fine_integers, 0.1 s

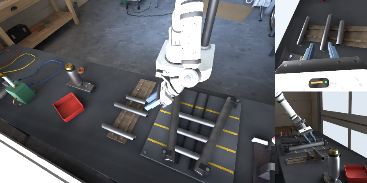R 534 -35 100, 30 -70 -65, -96 -21 -20, 41. Camera 914 143 696, -56 -32 -76, -35 93 -13
53414,-3485,10045,19254,-16928,10637,4074

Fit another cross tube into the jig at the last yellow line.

53524,-5234,9835,16908,-18296,10835,4074
